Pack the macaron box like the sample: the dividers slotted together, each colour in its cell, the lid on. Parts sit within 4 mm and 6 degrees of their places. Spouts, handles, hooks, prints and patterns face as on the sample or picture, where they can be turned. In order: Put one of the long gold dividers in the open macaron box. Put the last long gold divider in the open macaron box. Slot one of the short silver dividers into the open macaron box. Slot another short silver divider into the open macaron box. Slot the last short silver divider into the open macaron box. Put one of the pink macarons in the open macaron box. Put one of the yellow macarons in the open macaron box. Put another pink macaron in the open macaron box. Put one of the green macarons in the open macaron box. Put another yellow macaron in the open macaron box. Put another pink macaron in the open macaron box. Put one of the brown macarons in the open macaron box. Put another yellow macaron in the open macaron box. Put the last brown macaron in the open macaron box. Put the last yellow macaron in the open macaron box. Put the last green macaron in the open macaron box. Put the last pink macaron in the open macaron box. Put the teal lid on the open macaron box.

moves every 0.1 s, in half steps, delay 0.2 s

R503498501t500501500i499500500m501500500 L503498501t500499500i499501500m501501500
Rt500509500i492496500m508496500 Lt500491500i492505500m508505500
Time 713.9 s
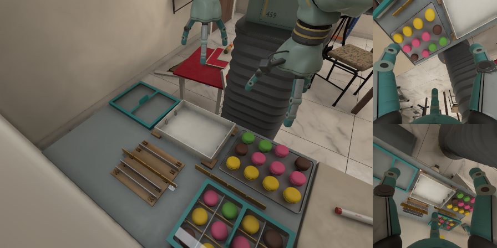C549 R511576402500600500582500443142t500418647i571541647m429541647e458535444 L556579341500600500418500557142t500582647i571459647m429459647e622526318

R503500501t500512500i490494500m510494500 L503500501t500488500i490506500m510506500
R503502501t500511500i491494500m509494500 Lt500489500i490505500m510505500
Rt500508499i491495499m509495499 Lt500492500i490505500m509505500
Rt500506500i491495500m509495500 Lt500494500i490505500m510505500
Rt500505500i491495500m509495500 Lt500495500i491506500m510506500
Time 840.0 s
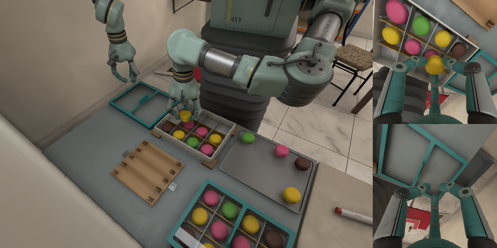C549 R440608407500600500420500560021t500481647i516509646m484509647e417538472 L491616367501600500409501458038t500527647i524488647m477487647e555560338

L483554523
L496544508
L501530502i495501499m503502499
hold
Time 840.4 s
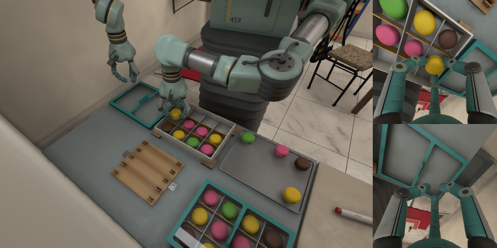C549 R440608407500600500420500560021t500481647i516509646m484509647e417538472 L486623373501600500409501458038t500527647i524488647m477487647e549563342

L503504501
Lt500498499i498501499m502501499
Lt500501500i500501500m501500500
Lt500502500i502500500m499499500
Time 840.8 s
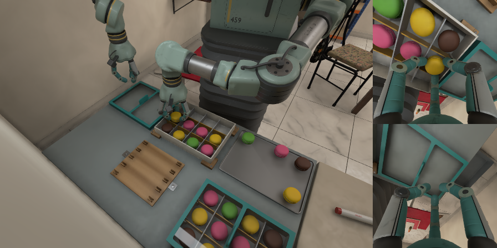C549 R440608407500600500420500560021t500481647i516509646m484509647e417538472 L486626373500600500409501458038t500527647i524487647m477487647e549566343

Lt500503500i503499500m498499500
Lt500503500m498498500
hold
Li502499500m499499500
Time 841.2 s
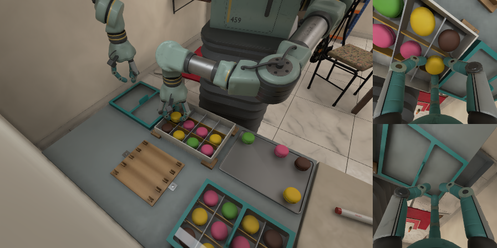C549 R440608407500600500420500560021t500481647i516509646m484509647e417538472 L486626373500600500409500458042t500529647i525487647m475486647e550566343

hold
L503498501i502499500
hold
Li502499500
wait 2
L511496494494500502500m499500500
L520494486490500502500i501499501
L526492479486500503500i501500501
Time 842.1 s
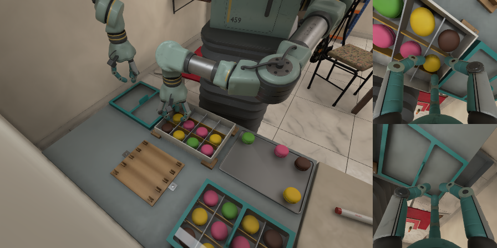C549 R440608407500600500420500560021t500481647i516509646m484509647e417538472 L486626373500600500409500458045t500531647i528485646m474485647e550566343

L528490479485498501500i499500500
L528490479485498501500e509472484
L527492481485500501500e507468485
L519498487i498500500
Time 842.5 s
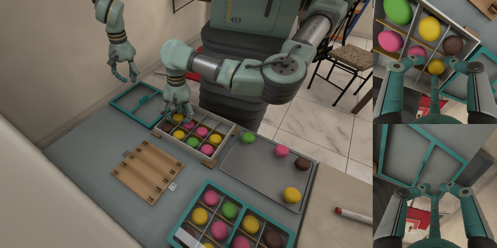C549 R440608407500600500420500560021t500481647i516509646m484509647e417538472 L489626370499600494409497458047t500531647i529485647m474485647e552564341

L512504493
L506506498i499500500
L502502499
L497500499
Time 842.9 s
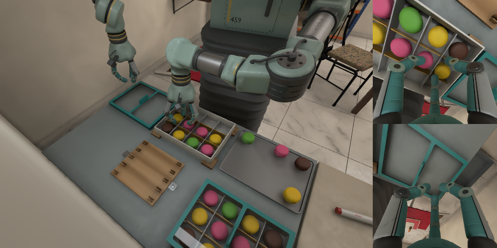C549 R440608407500600500420500560021t500481647i516509646m484509647e417538472 L492625367499599487409493458045t500531647i527485647m474485647e553561339

L495498498
L492498496
L494498496
L497496497
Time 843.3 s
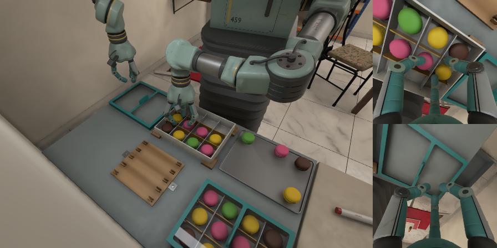C549 R440608407500600500420500560021t500481647i516509646m484509647e417538472 L491626366499599487409494458045t500531647i526485647m474485647e553561339

L499496498
L502492499
L503488501
L503488501
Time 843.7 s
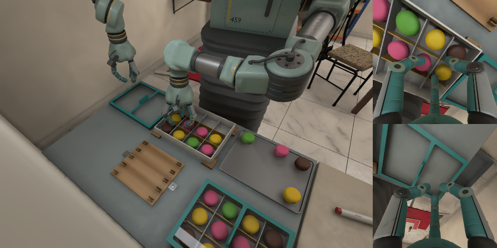C549 R440608407500600500420500560021t500481647i516509646m484509647e417538472 L490626366499599487409494458045t500531647i526485647m474485647e552561339

hold
hold
hold
L504484500
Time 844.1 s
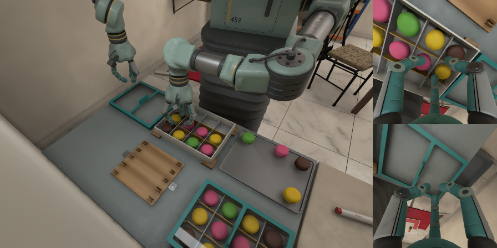C549 R440608407500600500420500560021t500481647i516509646m484509647e417538472 L490625366499599487409494458045t500531647i526485647m474485647e552560339

L510472498
L532458488500498500500
L561458475t500501500i501499500m498499500
L594468461502496499500
L618482450504498500500
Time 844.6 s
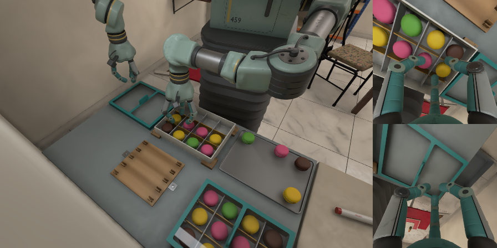C549 R440608407500600500420500560021t500481647i516509646m484509647e417538472 L491621365499599487409494458045t500531647i526485647m474485647e553557338

L629494445506496500500
L632498442506498500500e634506446
L633498444506496498500e637504455
L631498445506496498500e641504465
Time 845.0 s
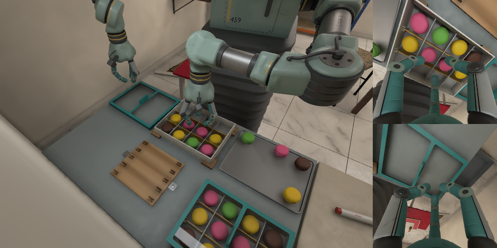C549 R440608407500600500420500560021t500481647i516509646m484509647e417538472 L511618356499599490410494456048t500532647i527484647m472484647e576555326

L631498445
L631498445504498499500
L632498442504498500500
L632498442506496500500
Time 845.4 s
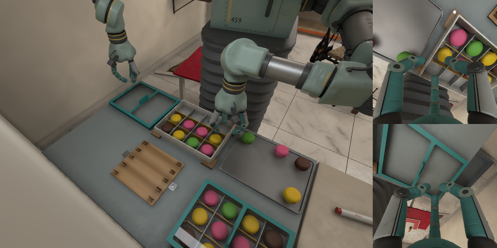C549 R440608407500600500420500560021t500481647i516509646m484509647e417538472 L531618348499600492411496454048t500532647i527484647m472484647e594555321

L632498442506496500500
L632498442506496498500
L633496444
L630498443504496499500
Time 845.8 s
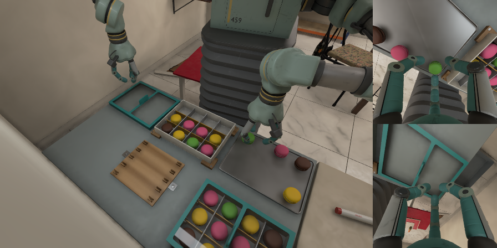C549 R440608407500600500420500560021t500481647i516509646m484509647e417538473 L553618338499600496412497453048t500532647i527484647m472484647e621553321

L625498447504496499500
L614500451504496500500
L589508463
L559518476502500499500
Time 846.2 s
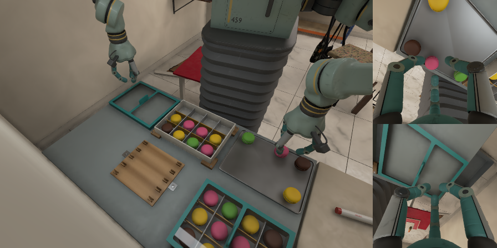C549 R440608407500600500420500560021t500481647i516509646m484509647e417538473 L575618329500600498413499451048t500532647i527484647m472484647e645550329

L530520489
L511514496
hold
hold
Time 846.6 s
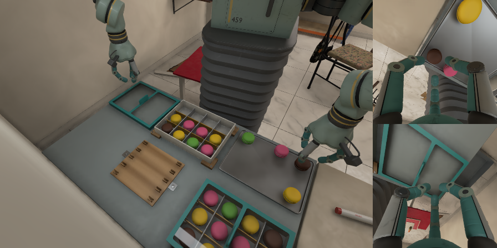C549 R440608407500600500420500560021t500481647i516509646m484509647e417538472 L588621324500600500413500450048t500532647i527484647m472484647e656550335

hold
hold
L501508502
L498516501
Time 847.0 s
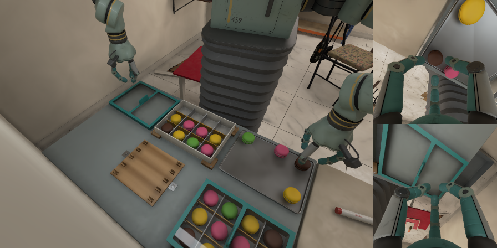C549 R440608407500600500420500560021t500481647i516509646m484509647e417538472 L587621324500600500413500450048t500532647i527484647m472484647e656550335

L498528501
L500534500
L501536502
L501532502
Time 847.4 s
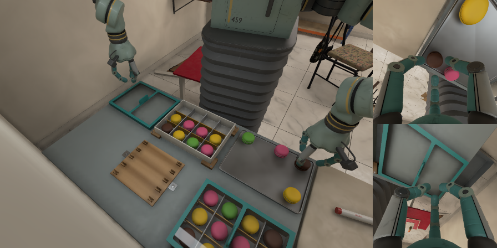C549 R440608407500600500420500560021t500481647i516509646m484509647e417538472 L587624324500600500413500450048t500532647i527484647m472484647e655551334

L501520502
L503512501
hold
hold
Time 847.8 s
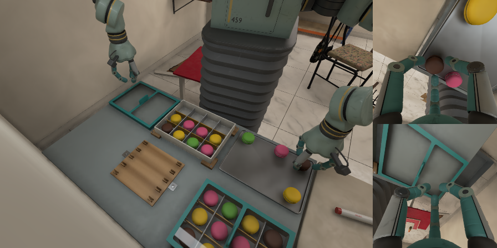C549 R440608407500600500420500560021t500481647i516509646m484509647e417538472 L587630323500600500413500450048t500532647i527484647m472484647e655554334

hold
Lt500495500i495503500m505503500
hold
Lt500495500i495503500
Lt500495500i495503500m505503500
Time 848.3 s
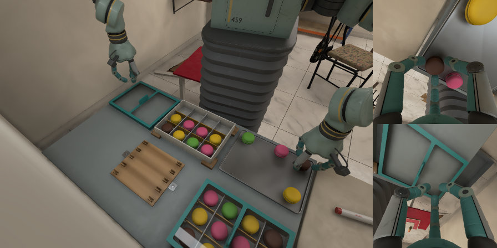C549 R440608407500600500420500560021t500481647i516509646m484509647e417538472 L587630323500600500413500450043t500529647i525485647m474485647e655555335

Lt500498499i497502499m503502499
L501498502t500497499i495503498m505503498
L501490502t500497498
L501478502
L499456503
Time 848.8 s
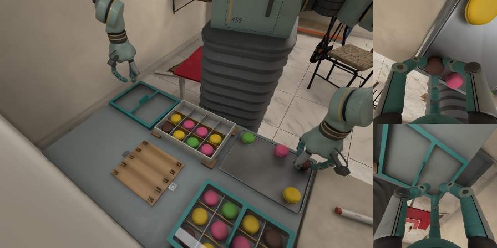C549 R440608407500600500420500560021t500481647i516509646m484509647e417538472 L587630323500600500413500450038t500527647i523487647m477487647e655554335

L496432506
L484424514500496500500
L468432523500488500500
L446456537501478497500
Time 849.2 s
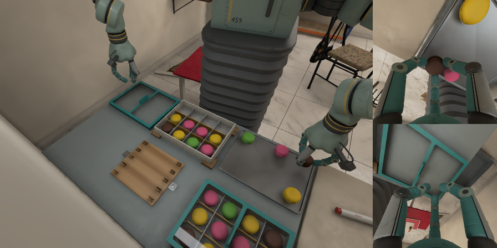C549 R440608407500600500420500560021t500481647i516509646m484509647e417538472 L586623324500600500413500450038t500527646i523487647m477487647e655552334

L419476552500468496500
L397490566500464496500
L385496575499460496500
L381498581499458496500
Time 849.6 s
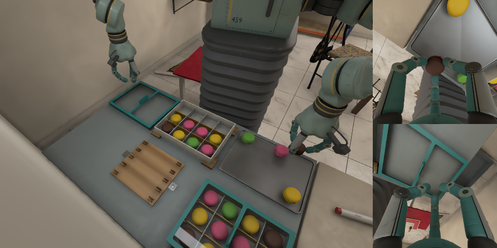C549 R440608407500600500420500560021t500481647i516509646m484509647e417538472 L577615330502600500421501439038t500527646i523487647m477487647e648549330

L381498581499458496500
L381498581500458496500
L382498578500458496500
L386498577500458496500
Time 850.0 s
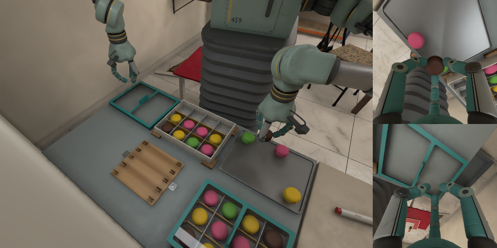C549 R440608407500600500420500560021t500481647i516509646m484509647e417538472 L556615343504600500437503422038t500527646i523487647m477487647e624555322

L394502571499460496500
L413512558499466498500
L437526543499476498500
L463542527500486500500
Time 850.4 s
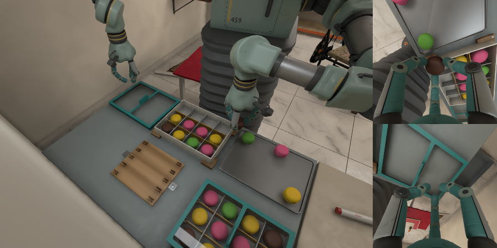C549 R440608407500600500420500560021t500481647i516509646m484509647e417538472 L536616355507600501458504409038t500527646i523487647m477487647e597560322

L484550514
L496546506
L501532502
L501516502
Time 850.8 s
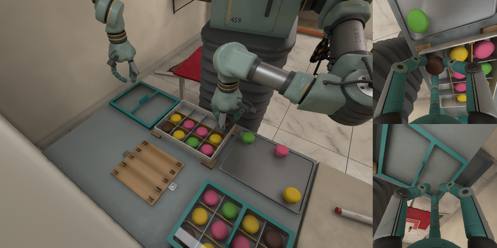C549 R440608407500600500420500560021t500481647i516509646m484509647e417538472 L529623360508600501466504406038t500527646i523487647m477487647e586566325

hold
L503500501500498500500t500498500i498501499m502501499
Lt500499500i499500500m500500501
Lt500502500i501499500m499499500
